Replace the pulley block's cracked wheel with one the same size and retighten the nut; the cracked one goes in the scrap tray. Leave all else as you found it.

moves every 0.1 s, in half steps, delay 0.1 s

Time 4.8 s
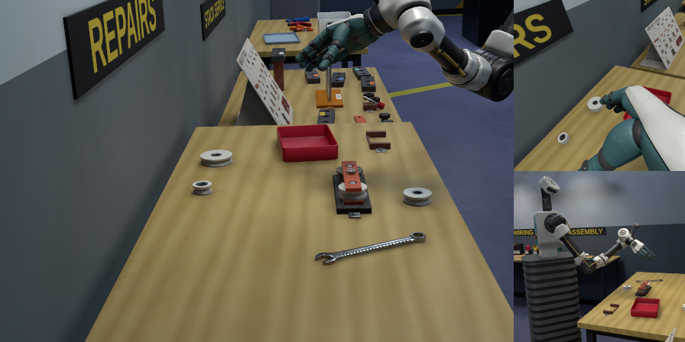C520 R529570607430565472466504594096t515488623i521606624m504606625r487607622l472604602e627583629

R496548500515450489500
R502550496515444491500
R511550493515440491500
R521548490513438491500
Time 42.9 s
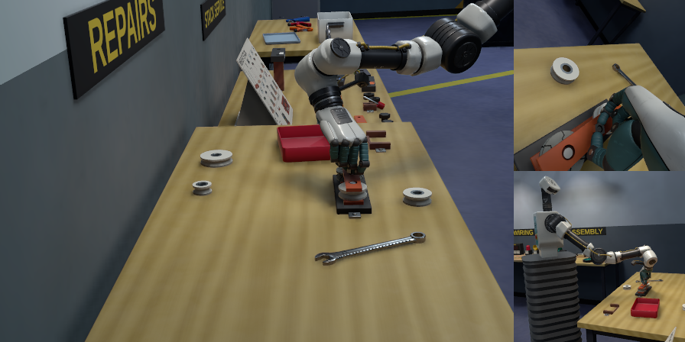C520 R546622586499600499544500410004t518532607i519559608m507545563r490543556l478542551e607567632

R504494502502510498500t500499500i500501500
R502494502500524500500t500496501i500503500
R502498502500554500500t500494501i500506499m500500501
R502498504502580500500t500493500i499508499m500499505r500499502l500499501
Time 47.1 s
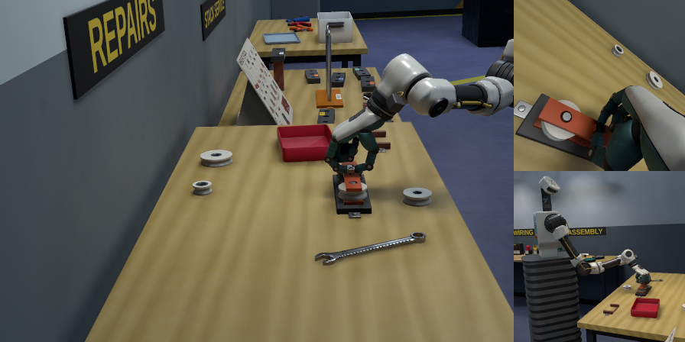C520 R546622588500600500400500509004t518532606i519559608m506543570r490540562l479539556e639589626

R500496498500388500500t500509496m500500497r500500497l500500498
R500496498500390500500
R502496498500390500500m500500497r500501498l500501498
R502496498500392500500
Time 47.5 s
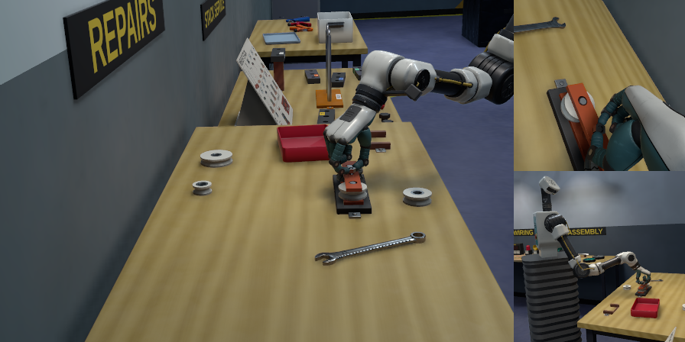C520 R546622587499600500424500435004t518532607i518559608m506543567r491540559l479539554e632587643

R502494498500392498500
R502494498500392498500m500501498r499501499l500501499
R502494498500394498500
R502492498500406500500
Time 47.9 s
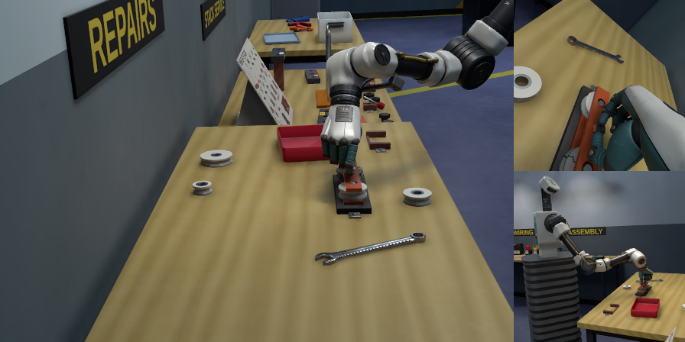C520 R546622587499600500489500401004t518532607i518559608m506544564r490541558l479541552e618578645

R504490498500424498500m500501499r500501499l500501499
R504490498500450498500
hold
Rr500502499
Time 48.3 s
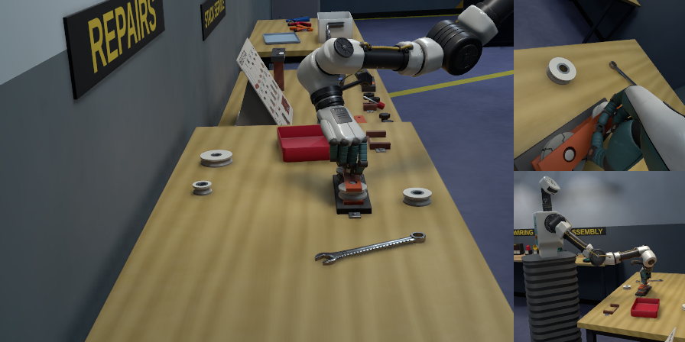C520 R546622586499600499542499409004t518532607i518559608m506545563r490542556l478542551e607568633

hold
hold
R502492500t500506497i501494497
R502494502504502498500t500501499i500498499r500499500
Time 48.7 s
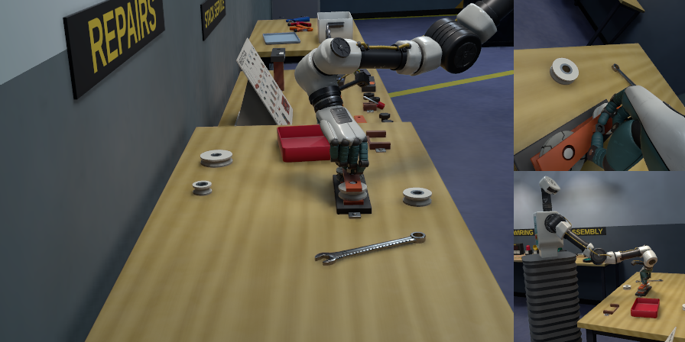C520 R546622586500600499544499410005t518532607i518559608m506545562r490543556l478542551e607567632

R502494502504510498500t500498500i500501500
R502494502502524500500t500496501i500503500
R502496502500554500500t499494500i499507499m500500501r500500501l500500501
R504498504500582500500t499494500i499508499m500499505r500500503l500498504
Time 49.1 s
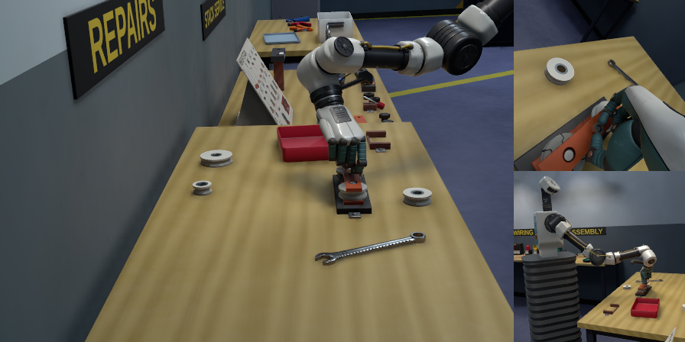C520 R545621586500600501532501405009t518530607i518561608m506545562r490542556l478542551e608568633

R506498505500596500500t500498499i499505499m500498507r500499503l500499503
R504498502500604502500t500501499i500501500m500498508r500498506l501498505
R504496500500606502500m500500506r500499504l500500503
R504498498500608502500m500500505r500500504
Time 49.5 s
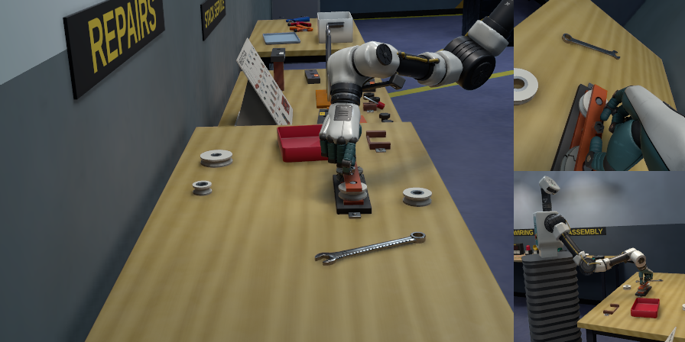C520 R545622588500600501465501406013t517527607i517567608m506543570r490541561l478540555e620580646

R504498500500610500500r500500503l500500502
R504498500500614500500
R504498500502614500500r500500502
R504500500504614500500r500500502l501500501
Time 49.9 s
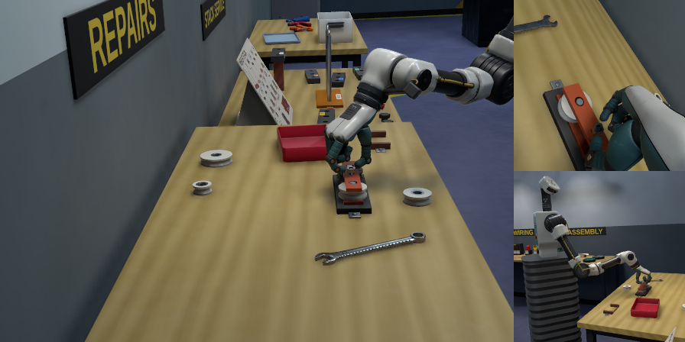C520 R546621588501600500409500458012t517527606i517567608m506543574r490541564l478540558e633588640

R504498500504614500500
R506498499504614500500r500499501
R506498499502616500500l500499501
R506498497502616500500
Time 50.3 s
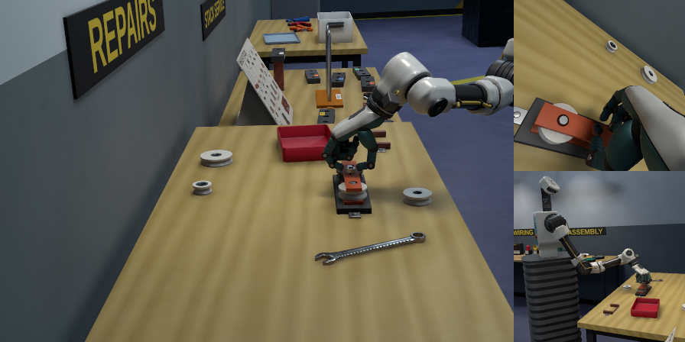C520 R546622588500600500407501537012t517528606i517567608m506543574r490540566l479540559e638587623

R506498497504602500500
R506496497504584500500
R504496500502556498500
R504494500
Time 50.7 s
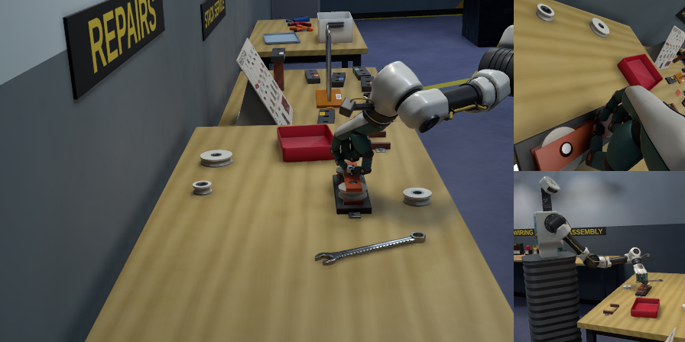C520 R547622588500600501449499586012t517528606i517567608m506543574r490540566l478539560e630578608

R504494502500508500500
hold
hold
R502498496500498500500t500505500i500495500
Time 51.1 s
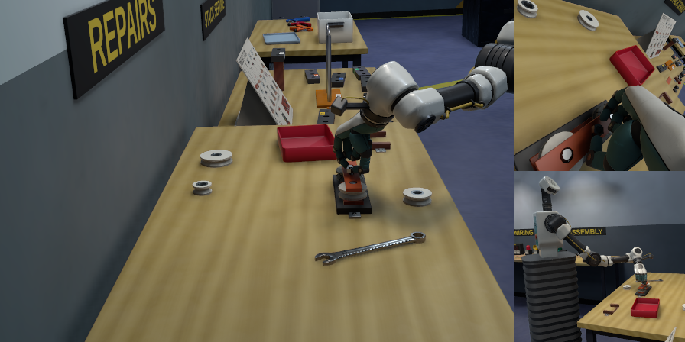C520 R547622588500600500456500590012t517528606i517567608m506543574r490540566l478539560e628575606

R502500496
R502500496500496498500i501495500
R502498498500494498500t501501500i501495500
R502496500500484500500t500497500i500495500
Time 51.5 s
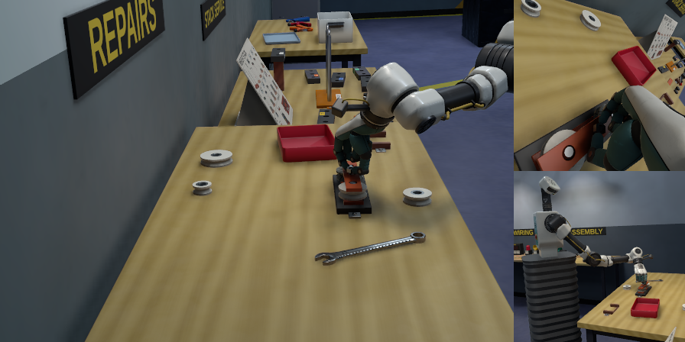C520 R547622587501600501454500589006t517532606i518562608m506543574r490540566l478539560e628575606

R502496502500470502500t500498499i500498499
R502498502498440500500t500503498i501496497m500500498r500501498l500500498
R502496500498410500500t501508497i502493495m500500497r500500497l501500497
R502496500500390500500t501508497i502492496m500500497
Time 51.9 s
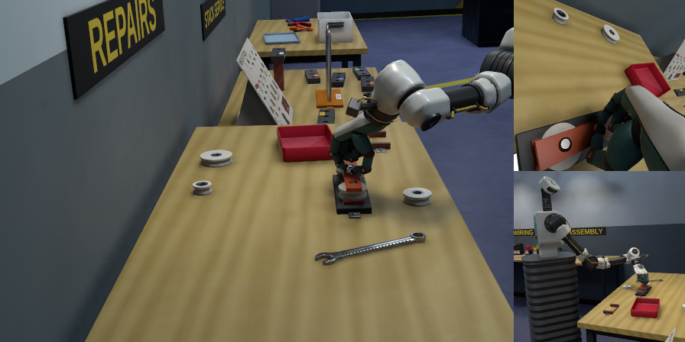C520 R546622588501600500429501570006t517531606i518560607m506543573r490540565l478539559e631580610

R500496500500388502500t501506497i501493496m500500497r500500497l501501497
R500496500500388500500t501506497i501492496m500500497r500500497
R500496498500386500500m500500497l501501498
R500496498500386500500m500500497r500500497l500500498
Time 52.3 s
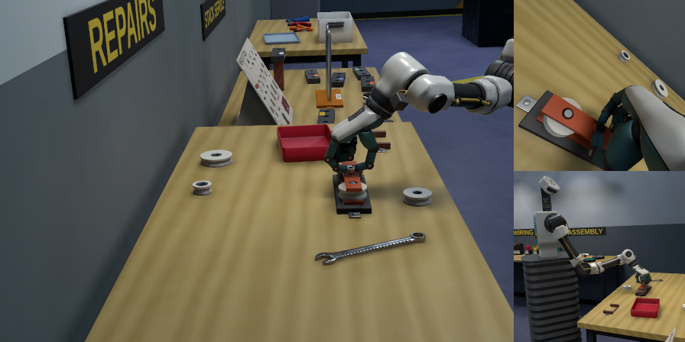C520 R546622588501600501400501499005t518532606i518560608m506543569r490540562l479540555e638588626

R500496498498388500500m500500497l500500498
R500496496498390500500
R500496496498392500500m500500497r500501497l500501498
R500496496498392498500
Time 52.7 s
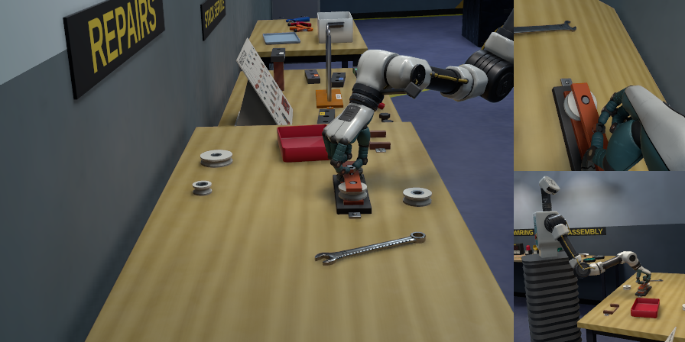C520 R546622587500600501430501428004t518532606i518560608m506543566r491540559l479540553e631587642

R502494496498392498500
R502494496498392500500m500501499r499501499l500501499
R502494496498392500500
R504492496498404500500t500508496i501489495m500501499r499501499
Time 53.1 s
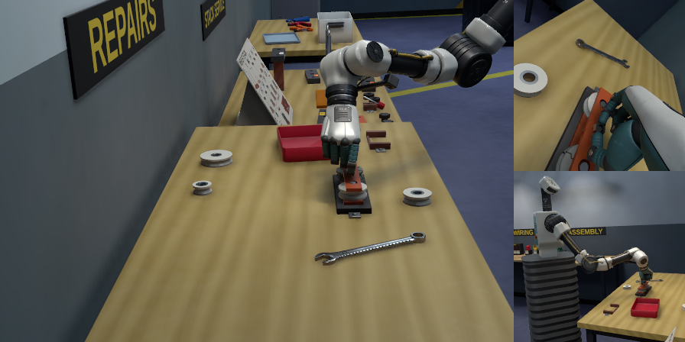C520 R545622587500600501499501400005t518532606i518560608m506544564r490541557l478541551e617578644

R504490496500422498500
R504490496500450498500
hold
R506494501500496500500
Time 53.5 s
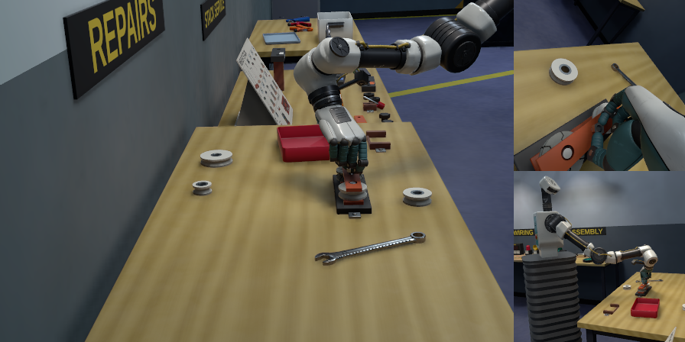C520 R546622586501600500544500410004t518532607i518559608m506544563r490542556l478542551e607566631

hold
hold
Rt501506497i501494497r500501500
R504496500502504500500t500501499i500498499r500501500
R504498500502512500500t500498500i500501500r500499500
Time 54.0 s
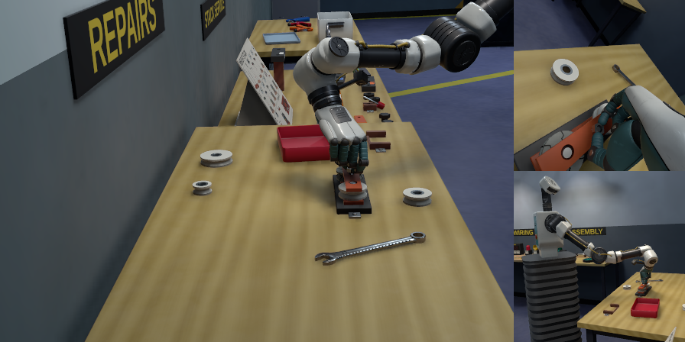C520 R546622586501600500545500411004t517532607i518559608m506544563r490542556l478542551e606566631

R504500500500524502500t500495502i499504500r500499500
R502500502500552502500t500494500i499508500m500500501r500499501l500500501
R502498504500580500500t500494499m500499505r500498503l501498503
R502496502500596500500t500499499m500500506r500499506l501498505
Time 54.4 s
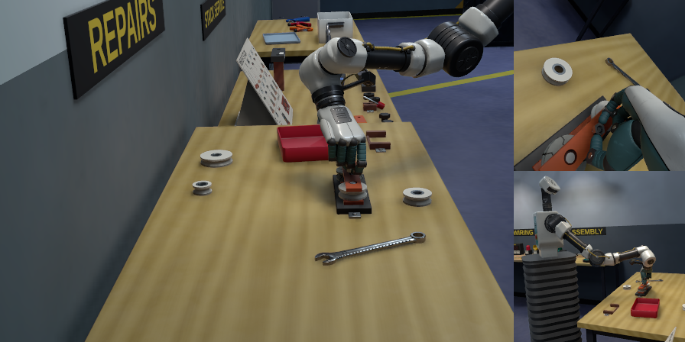C520 R545622586500600501526501404011t517528608i518563608m506544563r490541557l478542551e610571636

R504496502500602500500t500501499i500501499m500500506r500499504l500499503
R504496500500604502500m500500506r500500503l500499502
R504498500500606502500i500499500m500500505r500500502l500500502
R504498500500608502500r500500502
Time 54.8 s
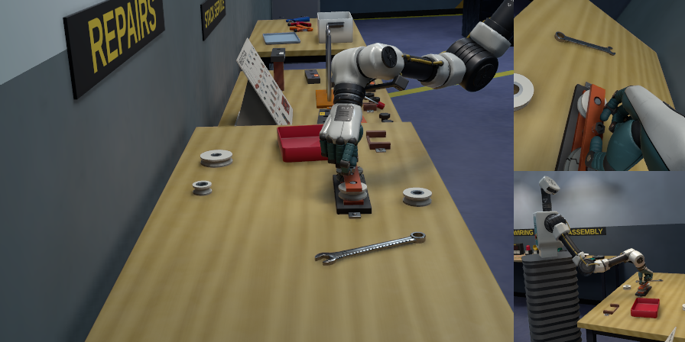C520 R546622587501600501458501409014t517527606i517567607m506544570r490540562l478540555e623582646

R504498500500612500500m500500502r500500502l500500502
R504498500502614500500r500500502l500500502
R504498500502614500500r500500502
R504498500502614500500r500500502
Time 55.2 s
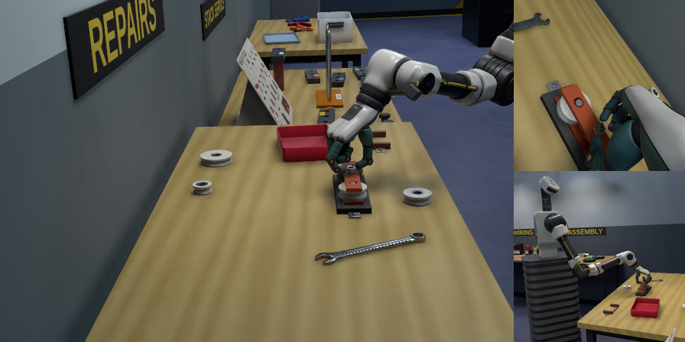C520 R546622588501600499403500475013t517527606i517567608m506544574r490540564l478539558e638589632

R504498500504614500500l501500501
R504498498504616500500
R504498496502614500500
R506496497502606498500
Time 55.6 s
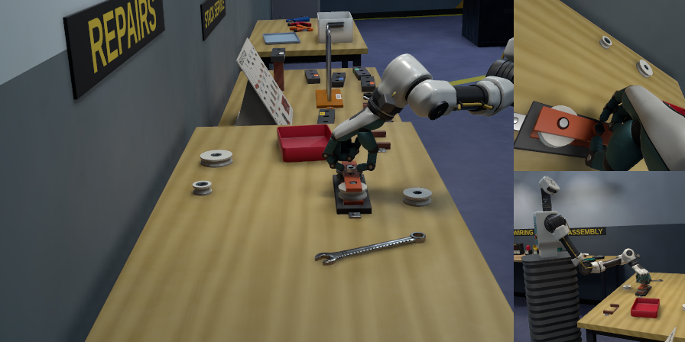C520 R546622588500600499410500544013t517527606i517566608m506544574r490540566l479539559e637586619

R506494499502586498500
R504494498502560498500
R504496500502530500500
hold
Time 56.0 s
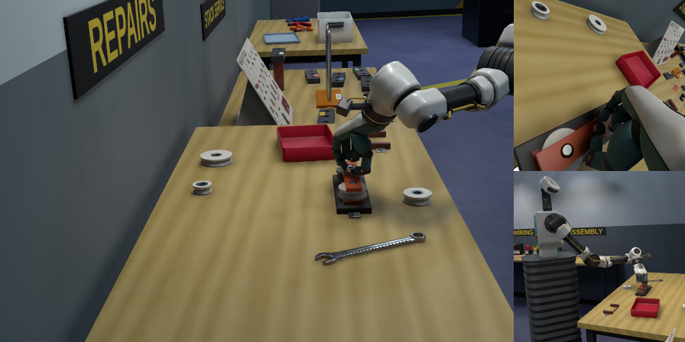C520 R547622587500600500452500588013t517527606i517566608m506544574r490540566l479539559e628576607

hold
hold
Rt501505500i501495500
R502496498500498500500
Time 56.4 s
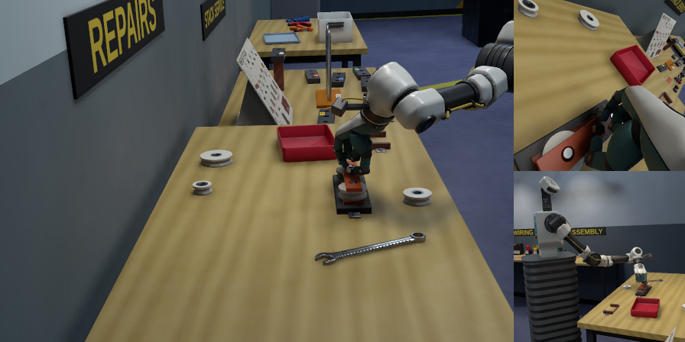C520 R547622588500600500455500590013t517527606i517566608m506544574r490540566l479539559e628575606

R502496500500496500500t500504500i500495500
R502496500500494500500t500502500i501495500
R502496500500486500500t499500500i501495500
R502496500500470500500t500497500i500499500
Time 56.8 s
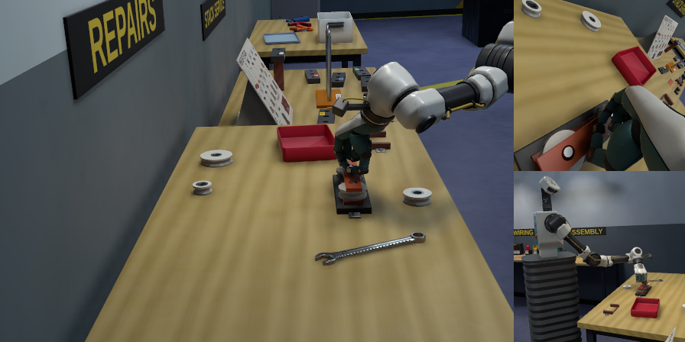C520 R547622587500600500453500588006t518531606i518561608m506544574r490540566l479539559e628576606

R502498502500438500500t500501498i500497497m500500499r500500499
R502498500498408500500t501506497i501494496m500500497r500500497l500500497
R502496500498392500500t501507497i502492495
R500496500500388500500i501493497m500500497r500500497
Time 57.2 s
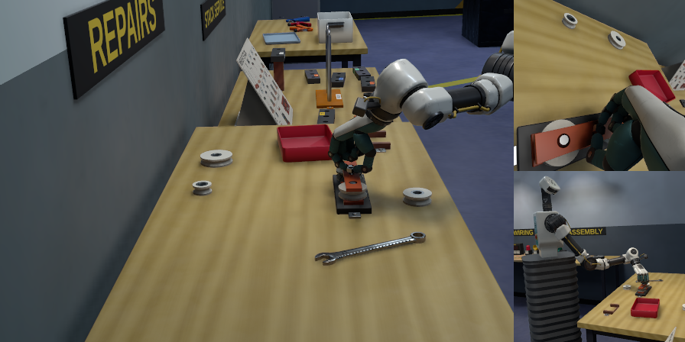C520 R546622588501600500422501563005t518531606i518560607m506544573r490540565l479539559e634583614

R500496500500386502500t500506497i501492496m500500497r500500497l501501498
R500496500500388502500i501491496m500500497l501501498
R500496498500388500500m500500497r500500497l501501498
R500496498500386500500t501508496i502489495m500500497r500500497l500500498
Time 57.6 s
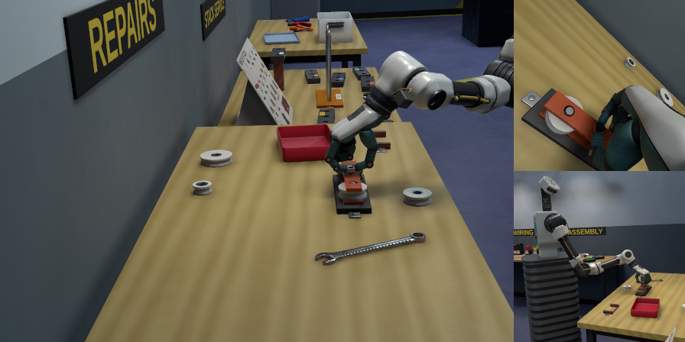C520 R546622588500600500401500489004t518532606i518560608m506544569r490540561l479540555e638589631

R500496498498388500500
R500496498498392498500m500500497r500501497l500500498
R502496498500392498500
R502496496500394498500
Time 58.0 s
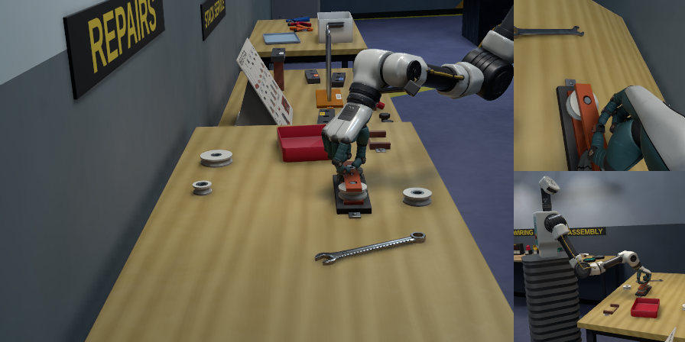C520 R546622587500600501438501422004t517532606i518560608m506544566r490540559l479540553e628585645

R502496496498392498500m500501498r500501499l500501499
R502494498498392498500
R504494498498406500500
R504492496498424500500r499501499l500501499
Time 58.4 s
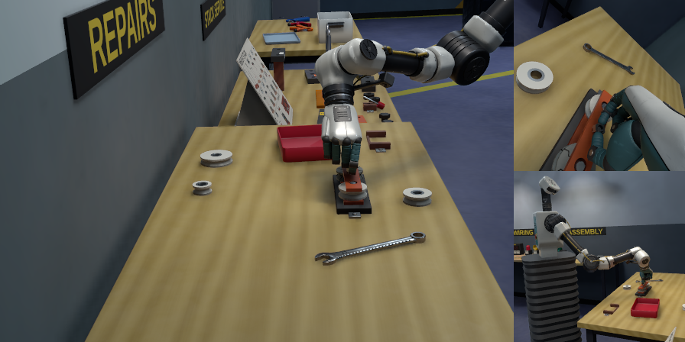C520 R546622587500600501508501400004t517532606i518559608m506545563r490541557l478541552e613574641

R504492498500450500500
R504492500500478500500
hold
hold
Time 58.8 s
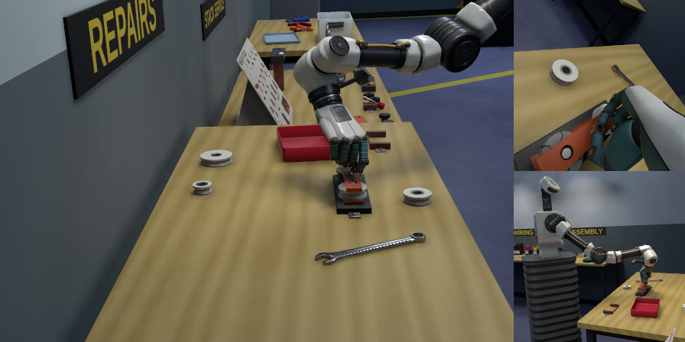C520 R546621586501600500545500411005t518532607i518559608m506545563r490542556l478542551e606566631

hold
hold
hold
hold
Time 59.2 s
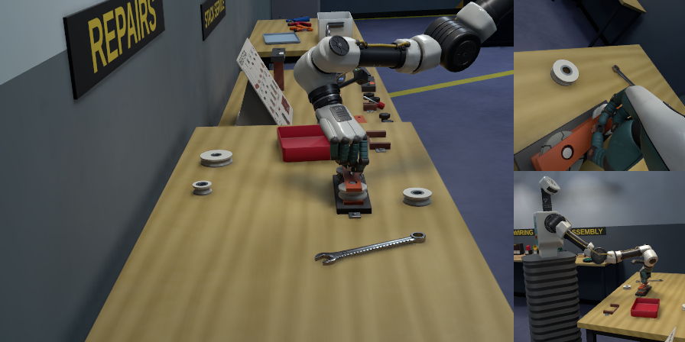C520 R546621586501600500545500411005t518532607i518559608m506545563r490542556l478542551e606566631

hold
R504494502
R504488502
R504476504500506500500
R503466508500512500500
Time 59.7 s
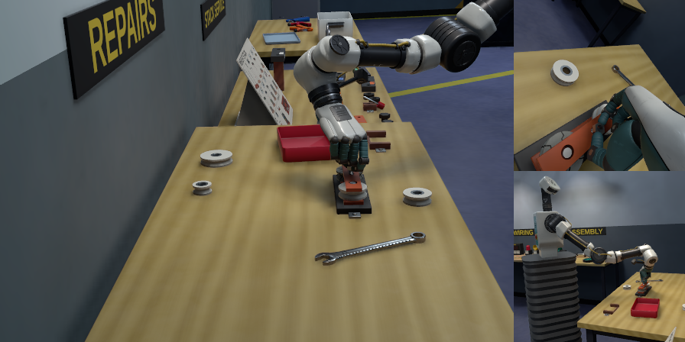C520 R546620587501600500545500411005t518532607i518559608m506545563r490542556l478542551e607566632

R504474518502522500500
R506486525500530500500
R505494529500536500500
R505494529500538500500
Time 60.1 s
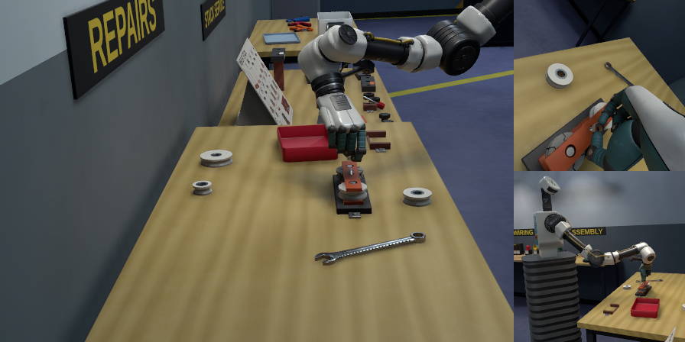C520 R546616590500600500531500405004t518532607i518559608m506545563r490542556l478542551e609570640

R505496529500540500500
R505496529500540502500
R505496531500540502500
R505496531500540500500
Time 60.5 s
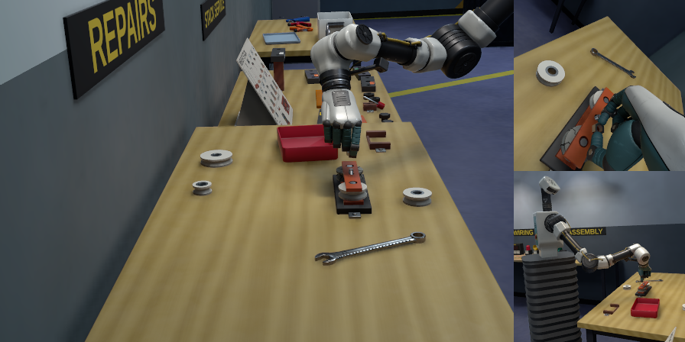C520 R546616596500600501504501400004t518532607i518559608m506545563r490542556l478542551e614574653

R503498530500540500500
R503498530500540500500
R505498529500538500500
R505496529500538500500
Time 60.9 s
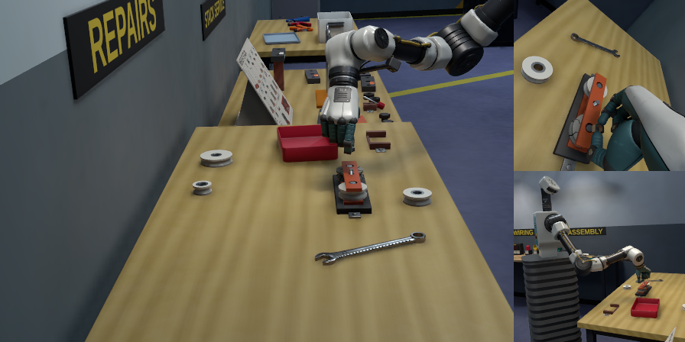C520 R547616602500600500475500403004t518532607i518559608m506545563r490542556l478542551e619575665

R503496530500540502500
R503496530500540500500
R503498530500540500500
R503498528500540500500
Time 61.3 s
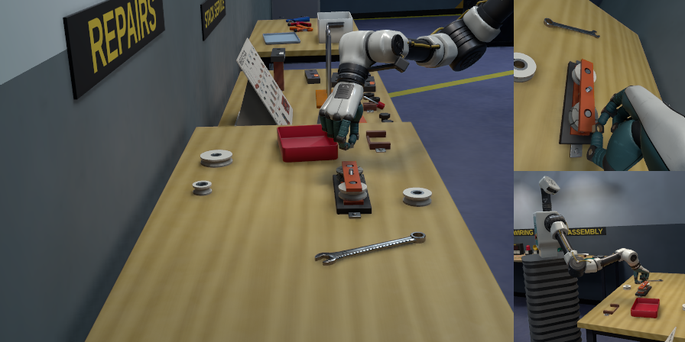C520 R547616609500600500449500414004t518532607i518559608m506545563r490542556l478542551e624574675

R505498529500540500500
R505496529500540500500
R503498528502540500500
R503498528502540500500
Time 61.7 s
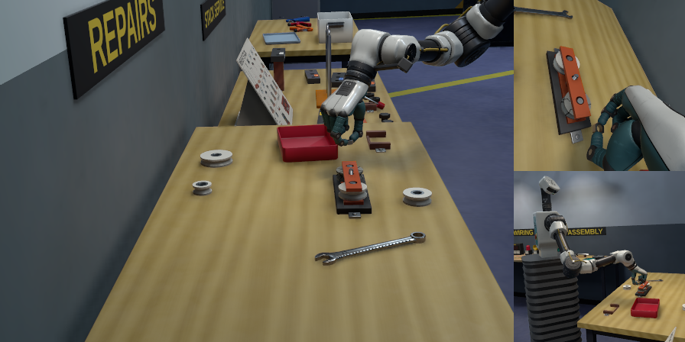C520 R548616615500600500427500432004t518532607i518559608m506545563r490542556l478542551e628573681

R503502528500540500500
R503508528500540500500
R503524528500538500500
R504540526502536500500
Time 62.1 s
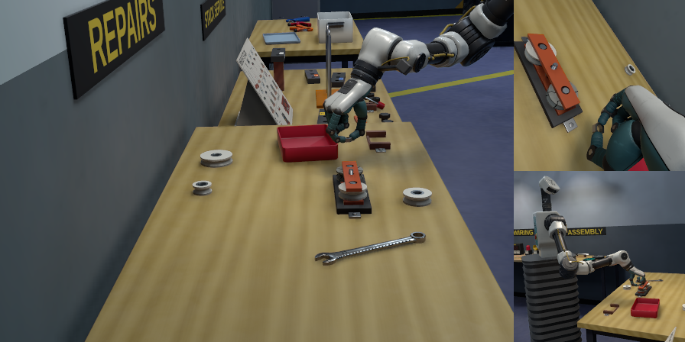C520 R548617621500600500411500455004t518532607i518559608m506545563r490542556l478542551e632574684

R502562516502524500500t500509495r500501500
R501576506
R502566500
R502546498
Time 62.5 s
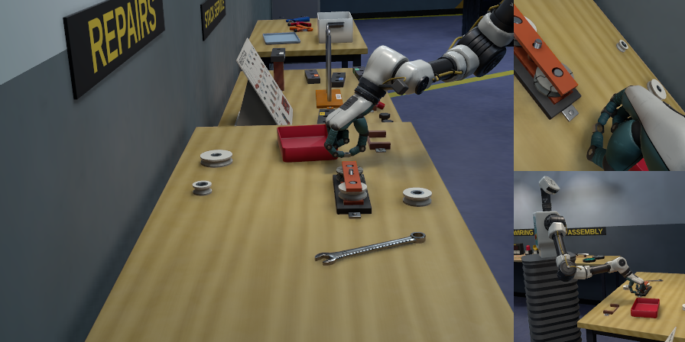C520 R548629625501600500404501471004t518532607i518559608m506545563r490542556l478542551e638581679

R500522498
R500506498
hold
R502498498500502500500
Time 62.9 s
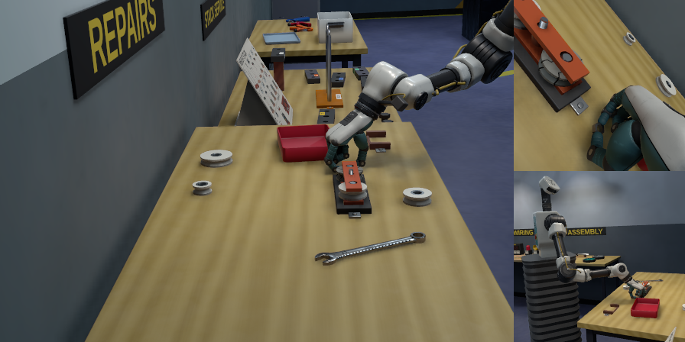C520 R548635625500600500404500471004t518532607i518559608m506545563r490543556l478542551e640583676

hold
hold
Rt500504498i501495498
Rt501500500i500499500
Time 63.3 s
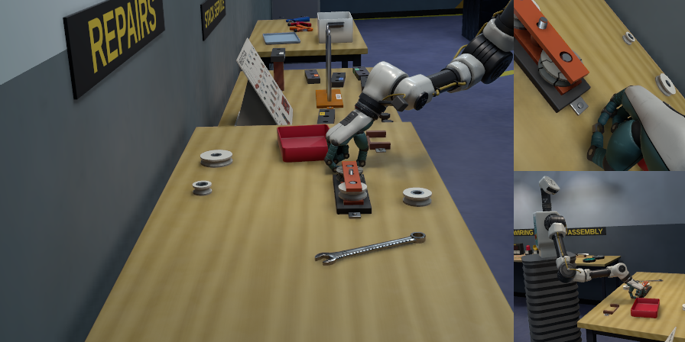C520 R548635625500600500404500472004t518532607i518559608m506545563r490543556l478542551e640583675

Rt500498500i500502500
Rt500495501i500504500
Rt498489499i498512499m500499503r500499502l500499501
Rt497486500i498518498m500500506r500497503l501498505
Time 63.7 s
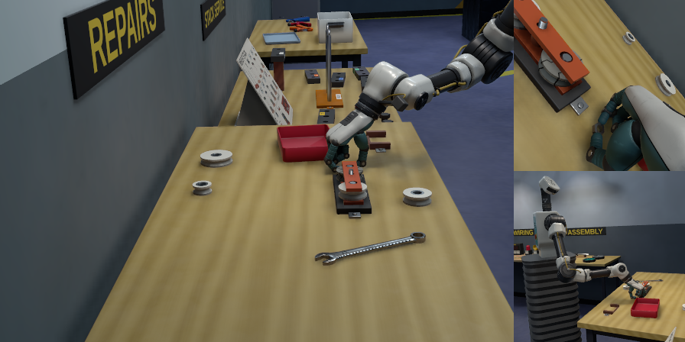C520 R548635625500600500404500472007t518530607i518561608m506545563r490543556l478542551e640583675

Rt499490500i498518498m500500506r500498506l500499503
Rt500496500i499509499m500500506r500499504l501498505
Ri500500501m500499505r500500503l500500503
Ri500496501m500499504r500500502
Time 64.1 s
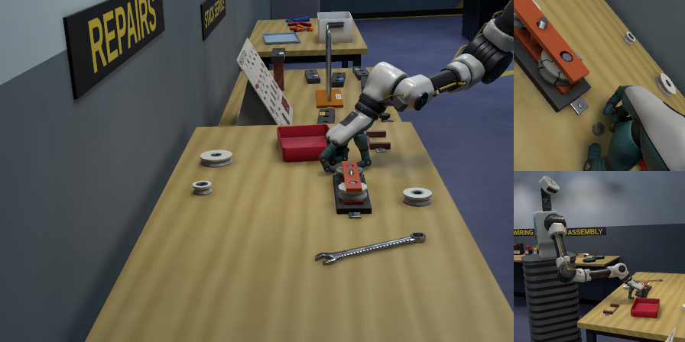C520 R548635625500600500404500472029t516518607i516580606m506544569r490540561l478541555e640583675

Ri500496501m500500503r500500502l500500502
Rr500500502
R502486500r500500502
R502464500i500499500r500500502l500500501
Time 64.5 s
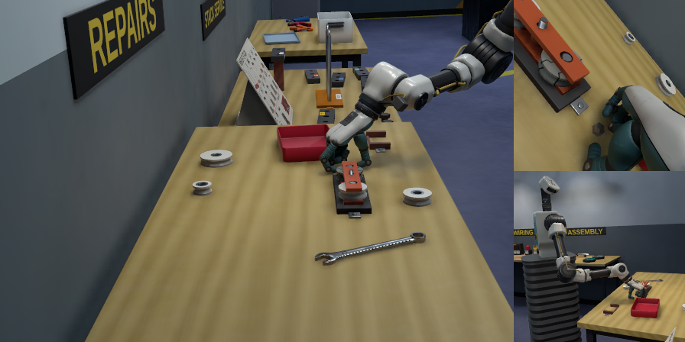C520 R548635625500600500404500472027t517518607i516576607m506544574r490540564l478540558e640583675

R500436496r500500502
R499416492
R499416472500506500500l501499501
R497430442500516500500
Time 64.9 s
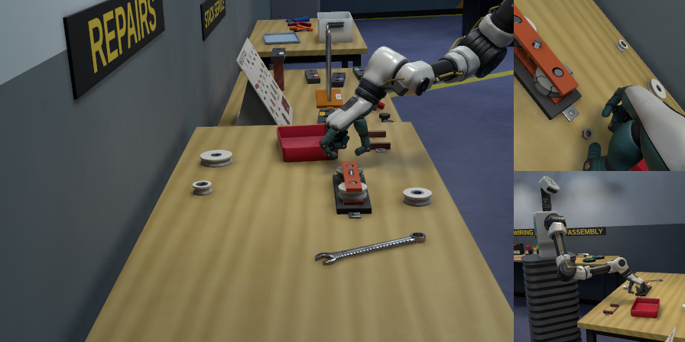C520 R548625625500600500404500472026t517518607i516575608m506544574r490540566l478540559e637580680

R496456411500524500500
R494478395500528500500
R494494389500528500500
R494498389502528500500
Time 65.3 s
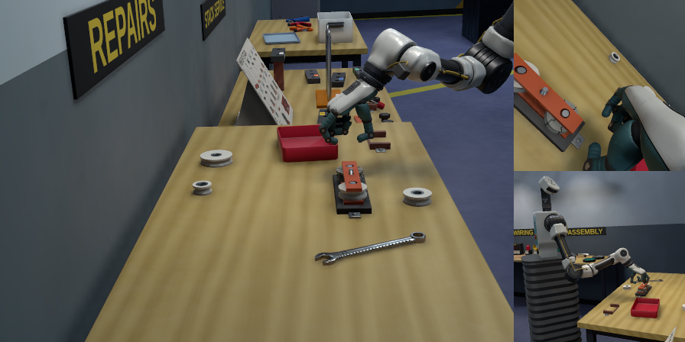C520 R547615610500600500401500487026t517518607i516575608m506544574r490540566l479539560e636588657

R497510403502526500500
R499532428500520500500
R500546458500512500500
R502546482
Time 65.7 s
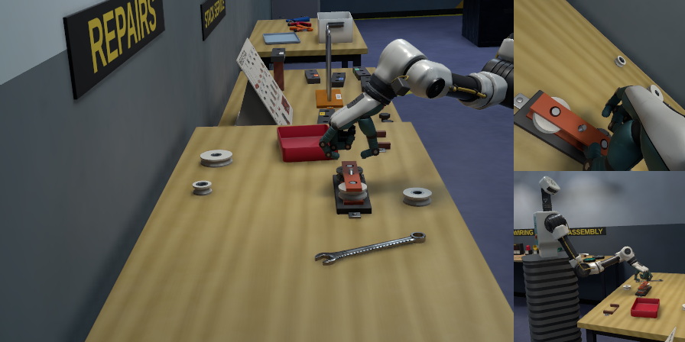C520 R546618590501600500400501504026t517518607i516575608m506544574r490540566l479539560e637589629

R502532496
R504516502
hold
hold
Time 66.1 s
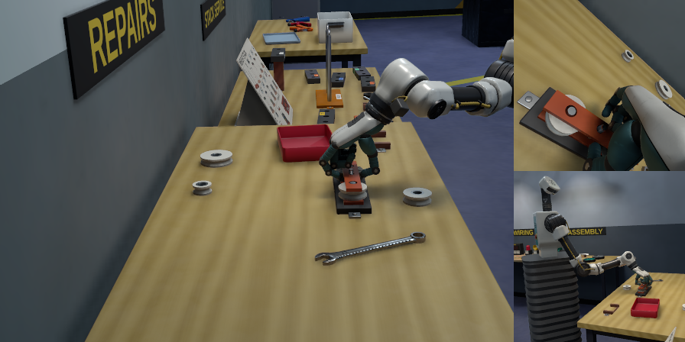C520 R546625588501600500400501507026t517518607i516575608m506544574r490540566l479539560e639589627

hold
Rt500505500i500495500
hold
Ri501495500
Ri501495500
